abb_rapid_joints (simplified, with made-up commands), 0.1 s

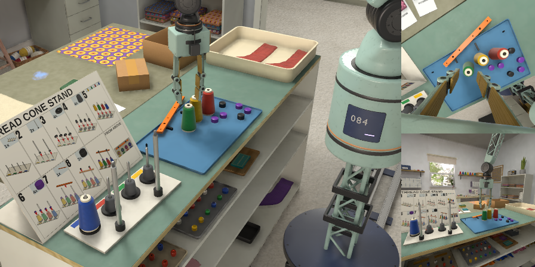R joints 62 40 122 2 18 -116, 340 -566 148, 1 0 -100, -80 60 -1, 59. Torso joints 277. Base. Camera 1592 202 931, -73 -42 -54, -50 87 1
MoveAbsJ [61.5,39.7,121.6,1.7,18.3,-116.1], v10, fine, tool0;
g_MoveTo 58.6;
Set_torso [277.5];
Set_base [0.0,0.0,0.0];

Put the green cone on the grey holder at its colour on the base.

MoveAbsJ [61.5,40.0,121.4,0.5,18.5,-114.6], v50, fine, tool0;
g_MoveTo 58.7;
Set_base [0.1,-0.1,0.0];
